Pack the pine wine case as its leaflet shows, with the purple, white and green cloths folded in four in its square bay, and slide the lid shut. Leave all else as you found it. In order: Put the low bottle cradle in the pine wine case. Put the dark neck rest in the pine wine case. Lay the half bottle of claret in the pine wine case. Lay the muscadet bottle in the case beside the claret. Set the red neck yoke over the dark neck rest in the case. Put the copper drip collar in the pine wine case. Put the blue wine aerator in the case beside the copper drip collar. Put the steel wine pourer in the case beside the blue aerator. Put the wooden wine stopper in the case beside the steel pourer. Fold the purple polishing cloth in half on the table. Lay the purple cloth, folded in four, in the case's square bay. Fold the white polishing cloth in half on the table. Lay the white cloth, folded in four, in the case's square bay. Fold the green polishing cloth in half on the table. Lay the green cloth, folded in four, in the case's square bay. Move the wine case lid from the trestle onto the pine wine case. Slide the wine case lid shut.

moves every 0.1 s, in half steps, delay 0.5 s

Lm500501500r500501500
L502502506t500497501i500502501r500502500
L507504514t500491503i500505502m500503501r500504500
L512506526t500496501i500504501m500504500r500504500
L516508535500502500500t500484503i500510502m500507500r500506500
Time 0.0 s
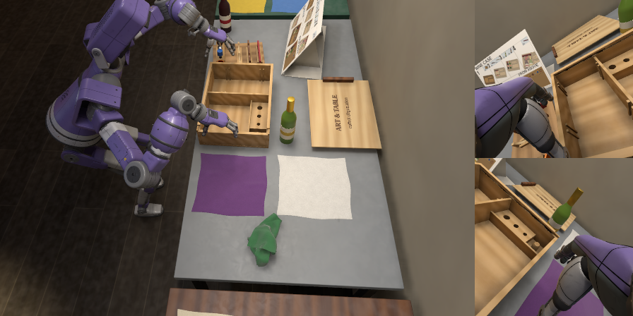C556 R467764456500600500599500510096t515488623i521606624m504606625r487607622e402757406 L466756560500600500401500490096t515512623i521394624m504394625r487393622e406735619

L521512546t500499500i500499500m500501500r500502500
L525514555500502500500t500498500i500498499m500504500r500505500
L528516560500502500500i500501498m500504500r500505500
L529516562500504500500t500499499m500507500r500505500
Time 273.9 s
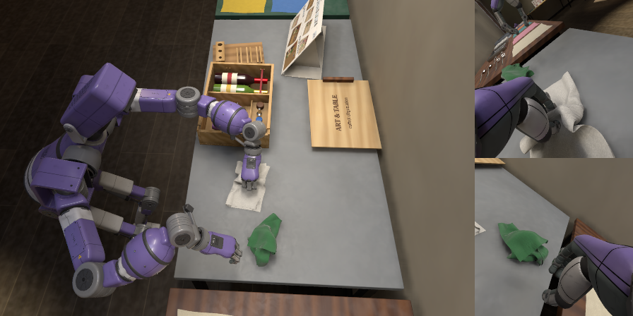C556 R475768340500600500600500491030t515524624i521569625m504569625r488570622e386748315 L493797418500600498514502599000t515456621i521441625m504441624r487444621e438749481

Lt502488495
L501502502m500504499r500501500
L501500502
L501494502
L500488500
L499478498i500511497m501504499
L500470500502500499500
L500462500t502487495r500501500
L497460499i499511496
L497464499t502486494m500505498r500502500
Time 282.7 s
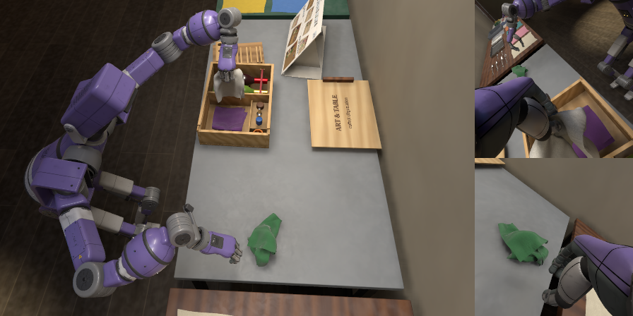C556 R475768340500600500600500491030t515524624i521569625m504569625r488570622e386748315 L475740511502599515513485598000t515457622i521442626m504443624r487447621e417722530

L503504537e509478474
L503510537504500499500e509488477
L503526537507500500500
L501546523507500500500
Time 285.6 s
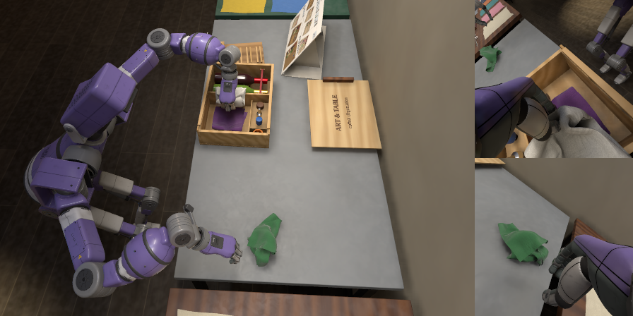C556 R475768340500600500600500491030t515524624i521569625m504569625r488570622e386748315 L474776503505596527516473595000t515457622i521442625m504443624r487447621e411724537

L497516478500502500500
L498518475
L498518475500502500500
L497518473500504500500
L497518473498502501500
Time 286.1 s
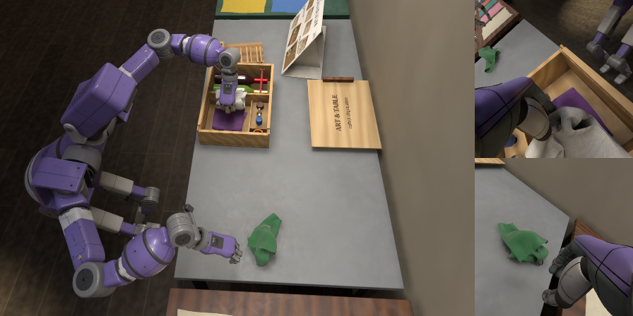C556 R475768340500600500600500491030t515524624i521569625m504569625r488570622e386748315 L474778500505596527517472595000t515457622i521442625m504443624r487447621e411724537

L498520475497502502500
L498520475496502501500
L498520475496500501500
L496520476494500502500e504500495
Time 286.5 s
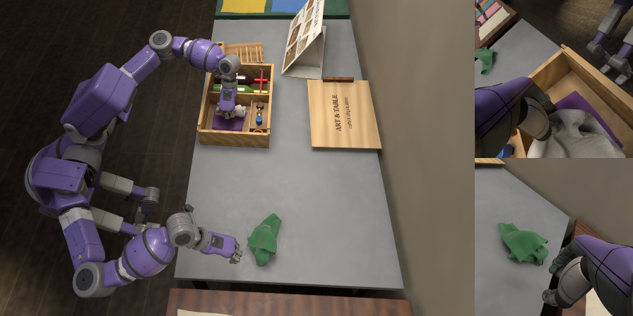C556 R475768340500600500600500491030t515524624i521569625m504569625r488570622e386748315 L473782495506596527519472594000t515457622i521442625m504443624r487447621e413725536

L497520478493500500500e505504497
L498516487
L499516496
L501512504
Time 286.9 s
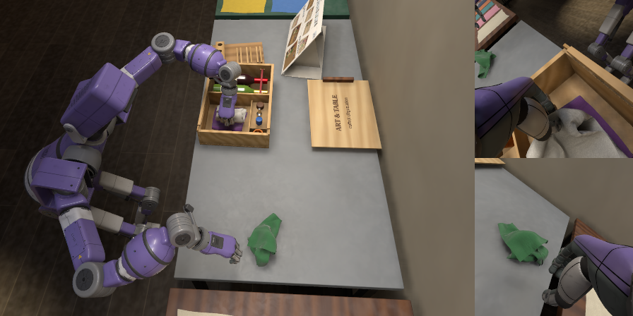C556 R475768340500600500600500491030t515524624i521569625m504569625r488570622e386748315 L473786489505597524520475595000t515457622i521442625m504443624r487447621e415727535

L500508507
hold
L501502502
hold
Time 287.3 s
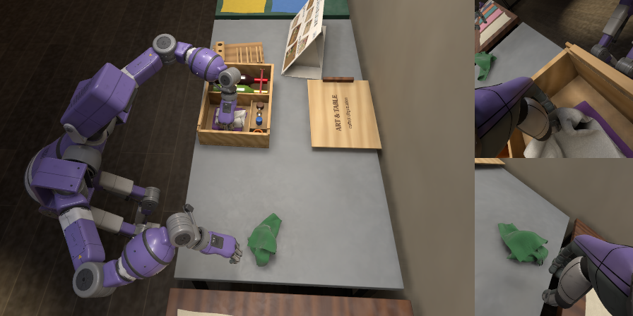C556 R475768340500600500600500491030t515524624i521569625m504569625r488570622e386748315 L472790486505598521520478595000t515457622i521442625m504443624r487447621e416728534

hold
hold
hold
Lt501491496i500508497m500502499r500497500
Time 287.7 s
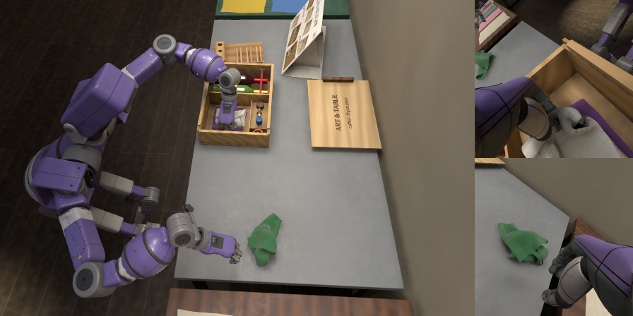C556 R475768340500600500600500491030t515524624i521569625m504569625r488570622e386748315 L472791487505598521520478596000t515457622i521442625m504443624r487447621e415729535

Lt500502500i500501499m500498500r500493500
Lt500511502i500497500m500495501r500491500
Lt500512502i500496500m500495501r500492500
Lt500511502i500495501
Lt500504501i500498500
Lt500501500
Lt500501500i500498500m500498500r500498500
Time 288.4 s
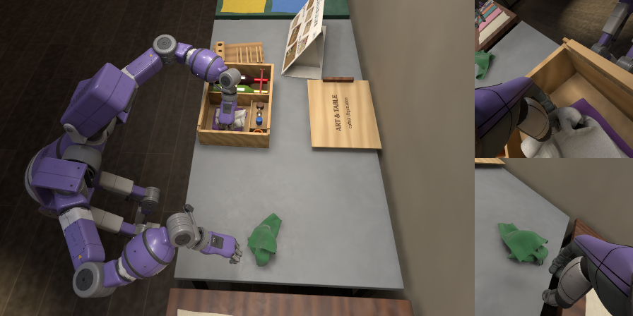C556 R475768340500600500600500491030t515524624i521569625m504569625r488570622e386748315 L472791487505598521520478595004t515460623i521442625m504441625r487441621e415729534

L500498500t500505500i500494500m500494500r500494500
L500496500t500502500i500498500m500498500r500498500
L500492500t500506500i500494500m500494500r500494500
L500488500t500505500i500495500m500495500r500495500
L500482500
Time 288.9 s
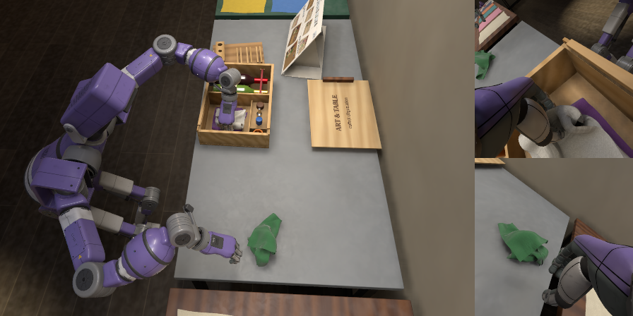C556 R475768340500600500600500491030t515524624i521569625m504569625r488570622e386748315 L472791487505598521520478595017t515469624i521437625m504437626r487436621e415729534

L500478500
L500470500501500502500
L500460500
L500454500e495476496
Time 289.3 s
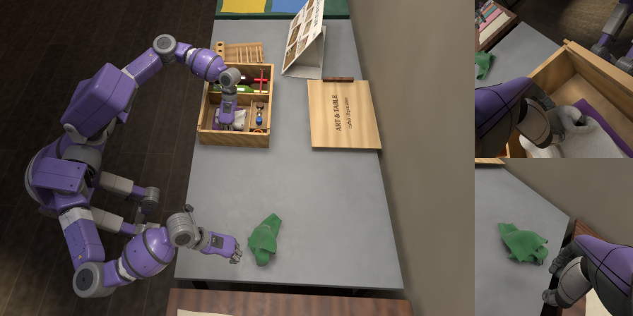C556 R475768340500600500600500491030t515524624i521569625m504569625r488570622e386748315 L472789487505598521520478595031t515476625i521430625m504430626r487429621e415729535

L500456500
L500464500
L500474500
L500488500
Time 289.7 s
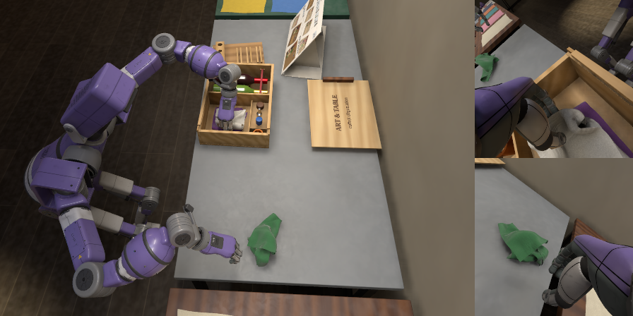C556 R475768340500600500600500491030t515524624i521569625m504569625r488570622e386748315 L472782487504598522520478595034t515477625i521429625m504429626r487428621e415726534

hold
hold
L499502506497500499500i500501500r500501500
L495502511496500501500t500499500i500502500m500502500r500502500
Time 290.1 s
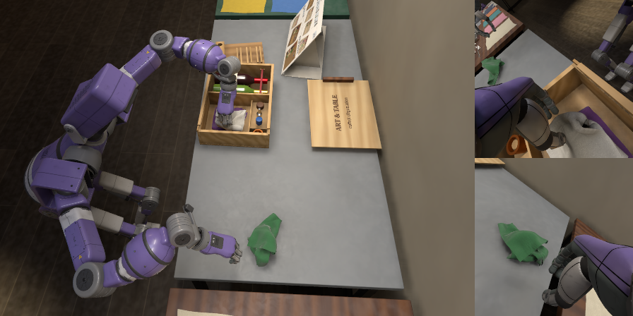C556 R475768340500600500600500491030t515524624i521569625m504569625r488570622e386748315 L472775487504597522520478595034t515477625i521429625m504429626r487428621e414723533

L491504518491502501500
L488504525489502502500t500497500i500503500m500503500r500502500
L486506533486502504500t500495499m500501499r500502500
L484508537483502504500t501490498i500505499m500503499r500504500
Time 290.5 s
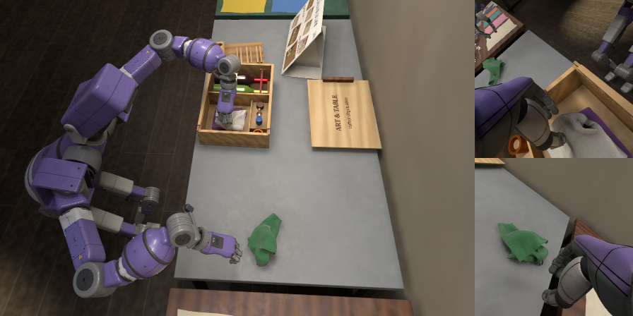C556 R475768340500600500600500491030t515524624i521569625m504569625r488570622e386748315 L472775487504598521520478596034t515477625i521429625m504429626r487428621e414723534

L483510540482502505500t500499500i500501500m500501500
L482508541482502505500t500495499i500503499m500502500r500504500
L483510540483502504500t499502501i500500501r500502500e477514520
L484518537483502504500t499500500i500501500m500501500r500502500e482514517
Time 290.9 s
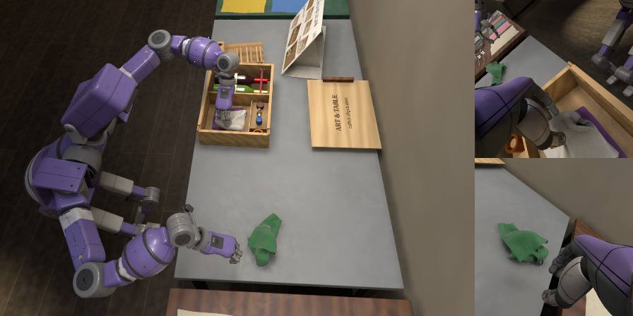C556 R475768340500600500600500491030t515524624i521569625m504569625r488570622e386748315 L470776492503599513522486597028t515475624i521432625m504432625r487431621e411726538

L489532527488502503500t500494499i500504500m500502500e486516512
L494544516494500502500t500501500i500501500m500500501
L497544507t501494499i500504499m500502500
L498536501t500502501i500499500
